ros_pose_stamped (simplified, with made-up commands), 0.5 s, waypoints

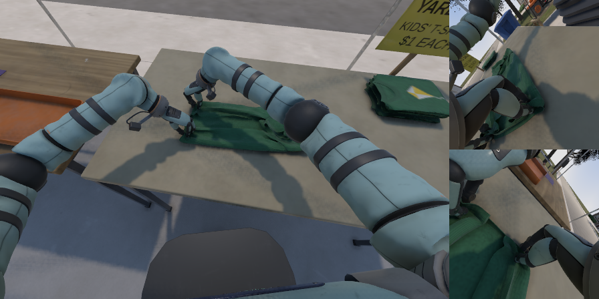R 630 47 14, -3 -7 -100, 36 93 -7, 0, tips 12 31 105, 18 44 106, 1 43 107. L 505 81 15, -1 -7 -100, 13 99 -7, 0, tips 11 -31 105, 16 -42 105, 4 -42 105. Base. Head -6 49. Camera 174 -7 479, 49 -6 -87, -10 -100 2
right_pose: {position: {x: 0.6298, y: 0.0468, z: 0.0144}, orientation: {x: -0.186, y: -0.982, z: 0.037, w: 0.006}}
right_gripper: {position: 0.0000}
right_thumb: {thumb_x: 0.0123, thumb_y: 0.0313, thumb_z: 0.1051}
right_index: {index_x: 0.0178, index_y: 0.0436, index_z: 0.1059}
right_middle: {middle_x: 0.0009, middle_y: 0.0434, middle_z: 0.1069}
left_pose: {position: {x: 0.5049, y: 0.0806, z: 0.0148}, orientation: {x: -0.066, y: -0.997, z: 0.037, w: 0.002}}
left_gripper: {position: 0.0000}
left_thumb: {thumb_x: 0.0115, thumb_y: -0.0305, thumb_z: 0.1050}
left_index: {index_x: 0.0164, index_y: -0.0421, index_z: 0.1053}
left_middle: {middle_x: 0.0039, middle_y: -0.0417, middle_z: 0.1047}
base: {forward: 0.0000, left: 0.0000, turn_left: 0.000}
head: {pan: -0.098, tilt: 0.849}

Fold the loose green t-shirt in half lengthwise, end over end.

right_pose: {position: {x: 0.6308, y: 0.0456, z: 0.0169}, orientation: {x: -0.186, y: -0.982, z: 0.037, w: 0.007}}
right_thumb: {thumb_x: 0.0187, thumb_y: 0.0705, thumb_z: 0.0811}
right_index: {index_x: 0.0151, index_y: 0.0172, index_z: 0.0907}
right_middle: {middle_x: 0.0050, middle_y: 0.0267, middle_z: 0.0970}
left_pose: {position: {x: 0.5056, y: 0.0809, z: 0.0183}, orientation: {x: -0.066, y: -0.997, z: 0.036, w: 0.003}}
left_gripper: {position: 0.0002}
left_thumb: {thumb_x: 0.0181, thumb_y: -0.0698, thumb_z: 0.0811}
left_index: {index_x: 0.0147, index_y: -0.0160, index_z: 0.0904}
left_middle: {middle_x: 0.0044, middle_y: -0.0298, middle_z: 0.0972}
base: {forward: 0.0000, left: 0.0000, turn_left: 0.001}
head: {pan: -0.100, tilt: 0.848}
